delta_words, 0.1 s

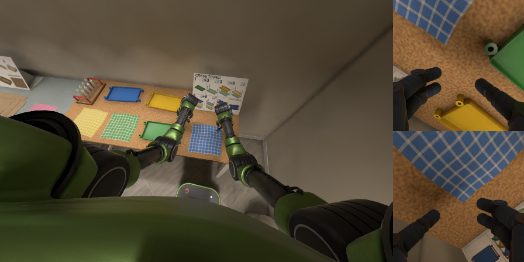R 195 848 469, -1 96 27, -69 -20 70, 49, tips 0 -34 145, 12 32 147, -12 32 147. L -84 847 554, 6 97 24, -91 16 -39, 45, tips 0 31 145, 12 -31 146, -12 -31 146. Base. Camera 962, 0 89 46, 100 0 0

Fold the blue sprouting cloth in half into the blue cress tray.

R right 4 down 1 near 2 tipnear 1 ccw 12 tipright 3 open 1t500500500i500501500m500501500 L near 2 cw 11 tipleft 3 open 5t500503500i500498500m500498500
